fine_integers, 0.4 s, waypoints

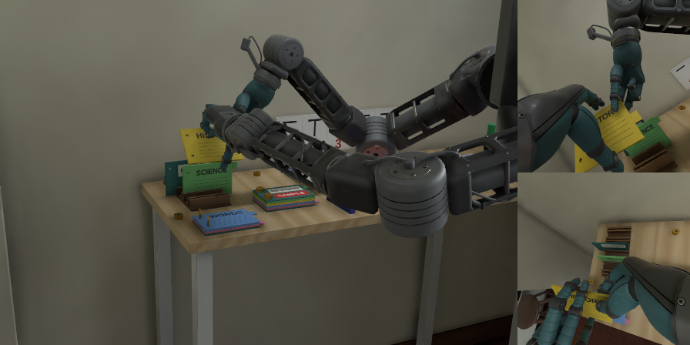R 629 -184 188, 36 76 -54, 34 -65 -68, 1, tips 15 37 124, 23 53 126, 6 52 125, -10 43 55. L 653 -147 178, 32 -61 -72, -29 66 -69, 96, tips 15 11 123, 24 -105 125, 6 -106 125, -10 -40 66. Base. Camera 578 1203 541, -1 -95 -30, -100 1 2
62922,-18369,18834,-22002,-1998,-6116,86,1530,3658,12395,2342,5254,12557,636,5235,12478,-1001,4278,5537,65343,-14748,17829,-5966,26799,-10675,9600,1506,1139,12290,2410,-10479,12465,644,-10609,12523,-995,-4049,6570,0,0,0

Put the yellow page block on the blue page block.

62913,-18385,18867,-21996,-1998,-6117,0,1720,4755,11995,2308,4803,12412,637,4914,12345,-998,4240,5571,65348,-14630,17820,-5555,26658,-10727,8153,1506,139,12490,2410,-9379,12565,644,-9409,12523,-995,-4058,6549,-6,15,-1
